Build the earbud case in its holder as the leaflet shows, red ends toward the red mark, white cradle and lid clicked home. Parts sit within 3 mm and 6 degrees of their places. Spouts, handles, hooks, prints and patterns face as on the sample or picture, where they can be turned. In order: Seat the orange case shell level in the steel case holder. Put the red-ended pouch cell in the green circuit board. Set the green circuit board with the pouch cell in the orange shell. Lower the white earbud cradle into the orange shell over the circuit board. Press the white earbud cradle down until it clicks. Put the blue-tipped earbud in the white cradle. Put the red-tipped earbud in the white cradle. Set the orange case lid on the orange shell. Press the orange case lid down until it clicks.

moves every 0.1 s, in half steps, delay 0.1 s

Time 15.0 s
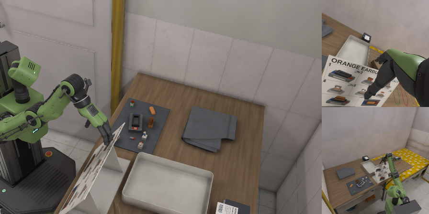C543 R463748473500600500585500448096t515488623i521606624m504606625r487607622e398755498

hold
R500498500
R500492500e500494500
R500486500e502488498
R500480500e502480498
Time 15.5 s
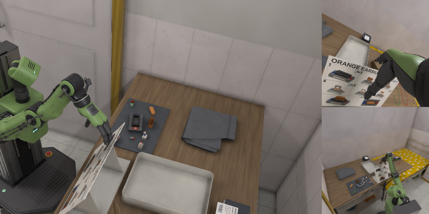C543 R463746473500600500585500448096t515488623i521606624m504606625r487607622e398754498

R500474500e500474500
R500466500e500466500
R500460500e500460500
R500454500e495450503
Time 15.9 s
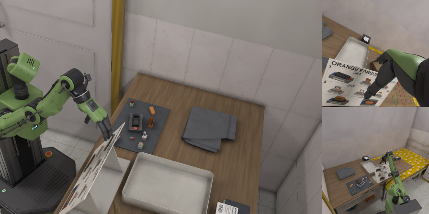C543 R463739473500600500585500448096t515488623i521606624m504606625r487607622e397747498

R502450500e488440508
R500444500e481434512
R500446500e486440509
R502448500e493448505
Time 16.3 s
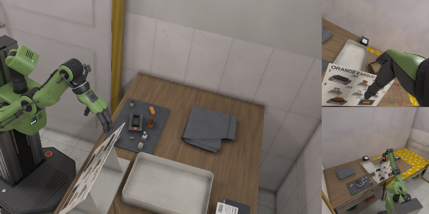C543 R463728473500600499585499447096t515488623i521606624m504606625r487607622e395734499

R502454498e502456500
R502454500e500456500
R502454500e500456500
R502454500e502456500
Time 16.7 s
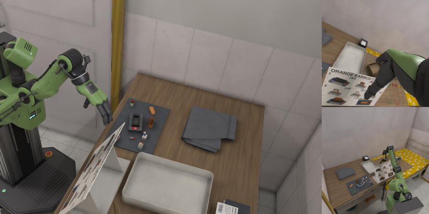C543 R463718473500600499585499447096t515488623i521606624m504606625r487607622e395724499

R502452500e498454502
R502450500e496452501
R500454500e500458498
R500454500e502458498
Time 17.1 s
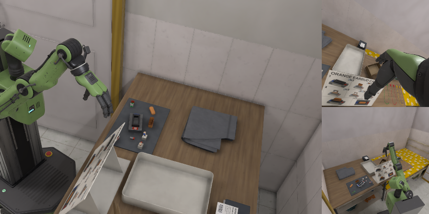C543 R463708474500600499585499447096t515488623i521606624m504606625r487607622e395714499

R502454498e498454500
R502452498e498452502
R500450500e498452502
R500450500e498452502
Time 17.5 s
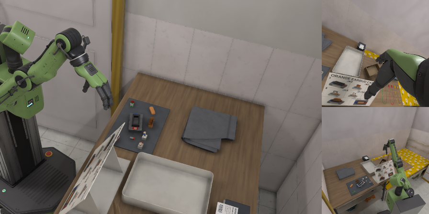C543 R463698473500600499585499447096t515488623i521606624m504606625r487607622e395704499

R502454500e500456500
R502454500e500456500
R502452500e500454500
R500452500e498454502
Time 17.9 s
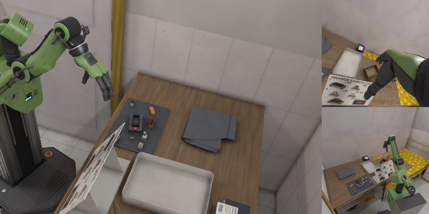C543 R463688473500600499585499447096t515488623i521606624m504606625r487607622e395694499

R500452500e498454500
R502452500e500456500
R502454498e500456500
R502452500e498454502
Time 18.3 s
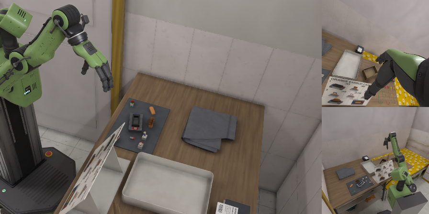C543 R463678473500600499585499447096t515488623i521606624m504606625r487607622e395684499

R500454500e500456500
R500452500e500456500
R502454498e500456500
R502452500e498452502
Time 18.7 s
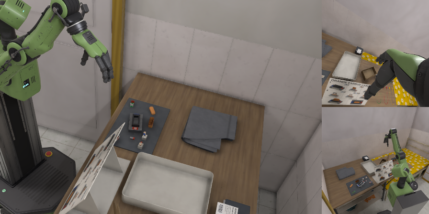C543 R463668473500600499585499447096t515488623i521606624m504606625r487607622e395674499

R500450500e498452502
R500452500e500454500
R500454500e500458498
R502456500e502458498
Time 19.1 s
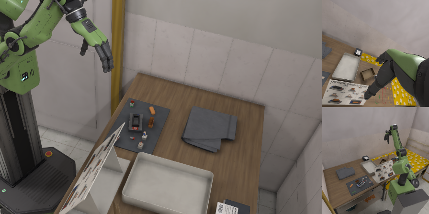C543 R463659473500600499585499447096t515488623i521606624m504606625r487607622e395666499

R502458500e505462497
R502462500e514474491
R500468500e514482491
R500476498e507482495
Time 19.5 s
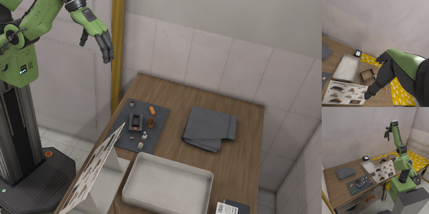C543 R463650473500600500585500448096t515488623i521606624m504606625r487607622e397657498

R500484500e500484498
R498490502e500490500
Re500496500
R500498500
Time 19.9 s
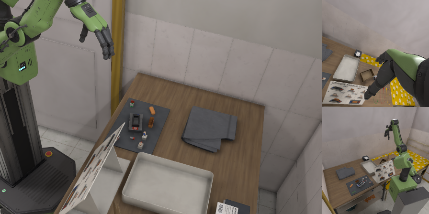C543 R463648473500600500585500448096t515488623i521606624m504606625r487607622e398655498

hold
hold
hold
R500492500e502496498
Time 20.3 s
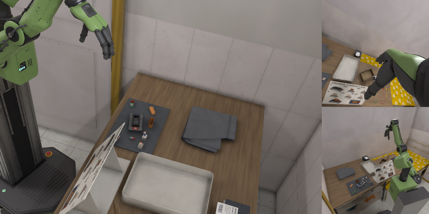C543 R463648473500600500585500448096t515488623i521606624m504606625r487607622e397655498

R500480500e502482498
R500468500e500470500
R500466502e500468500
R500478502e500478500
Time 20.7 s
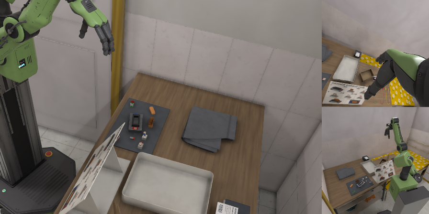C543 R463642473500600500585500448096t515488623i521606624m504606625r487607622e398650498

Re500492500
hold
hold
hold
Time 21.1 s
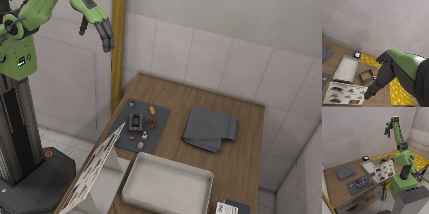C543 R463641473500600500585500448096t515488623i521606624m504606625r487607622e398649498

hold
Rm500499500
R500498500i498500500m500485500r500492501
Ri496500500m500453485r500462496
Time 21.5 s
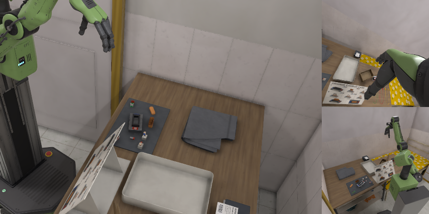C543 R463641473500600500585500448096t515488623i521606624m504602625r487605622e397649498

Ri495500500m501445465r502438471
Rm502460454r503448450
Ri498500500m502484465r503474455
Rr501496474
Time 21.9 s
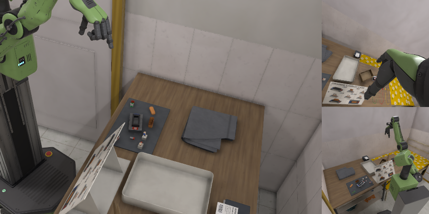C543 R463641473500600500585500448072t515488623i516604624m506545580r490540576e397648498

hold
Rr500501496
R500496500e502498498
R500486500e502488498
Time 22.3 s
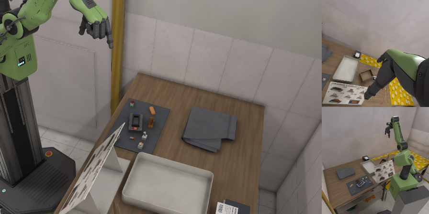C543 R463641473500600500585500448072t515488623i515606624m506544574r490540567e397648498

R500470500e500470498
R500454500e490448506
R500442502e481430512
R500442502e483434511
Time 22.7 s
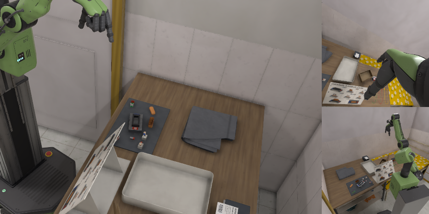C543 R463632473500600500585500448072t515488623i515606624m506544574r490540566e396638499

R502450500e495448505
R502452498e498454502
R504454499e500456500
R502456498e502458498
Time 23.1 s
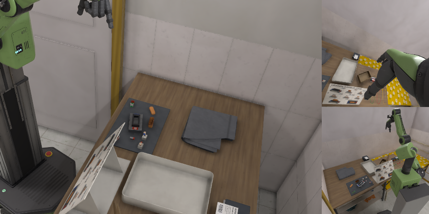C543 R463621473500600499585499447072t515488623i515606624m506544574r490540566e395627499

R500462500e514474491
R500474500e519490488
hold
hold
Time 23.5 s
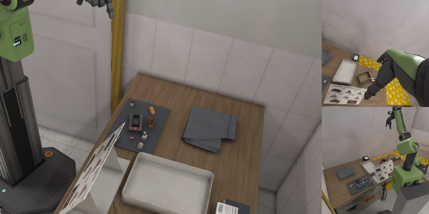C543 R463616473500600500585500448072t515488623i515606624m506544574r490540566e398623497

hold
hold
R511510478502504492500t500502501i500498501
R525524450505508487500t500510502i500490502
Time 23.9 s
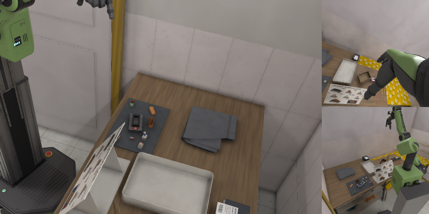C543 R464617472502600500585498447071t515488623i515605624m506544574r490540566e399625496

R533542423506512483500t500512501i500488501
R534550411507516479500t500513501i500489500
R530556408507518477500i500494499
R521558412505518478500i500491499
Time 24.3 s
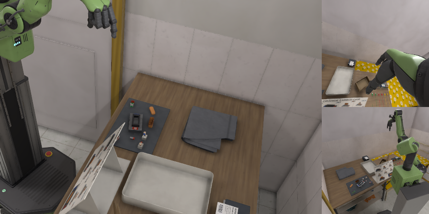C543 R472627454517598504577489438048t515504626i515590626m506544574r490540566e405641484

R512564417502518480500t500503498i500489500
R506570417502520482500t500507499i500489500
R499576418501520484500t500510500i500488500
R495580421501520486500t500511500i500495500
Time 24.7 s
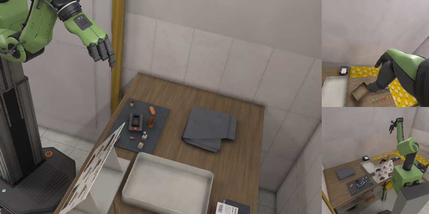C543 R474641437531595502566480427035t515510624i515576626m506544574r490540566e407661474

R487584428500518490500t500511500i500495500
R481586435500518492500t500501500i500499500
R476588442500518492500t500501500i500492499m500500499r500500499
R473590447499518494500t500502500i500499500m499500500
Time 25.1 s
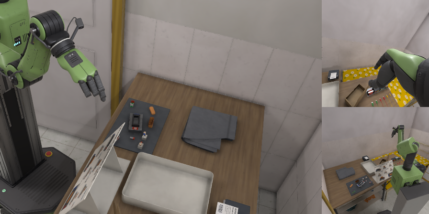C543 R470660422538593497553476419025t515517625i516571625m506544574r490540566e404681466

R468594450498516498500t500505500m499500500
R465596454498516500500i500499500m500499500
R462594459498516500500i500501500m501500500
R458594466500514502500i499501500
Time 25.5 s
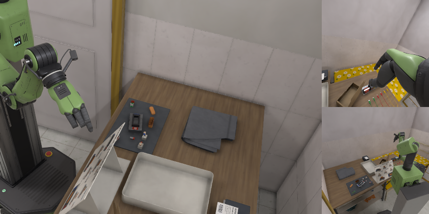C543 R463680412539592492543474413020t515522625i516570625m506543574r490540566e397701462

R455594472499514504500r500500501
R454596476499512504500
R451596479499512506500
R449594481500512508500
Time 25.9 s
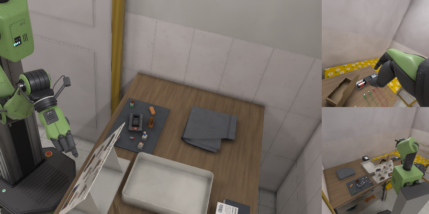C543 R453701406535593487535474410021t515522625i515571625m507544574r490540566e386718461

R446594486500510508500
R445594490500510510500
R442592494500510510500
R440590495500508510500
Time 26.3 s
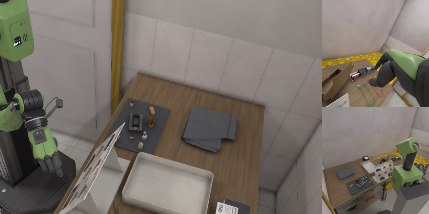C543 R441721404528595485529477407021t515522625i515571625m507544574r490540566e373731461

R436588501499508512500
R436586503499506512500
R438578505499506512500
R443570508501506513500
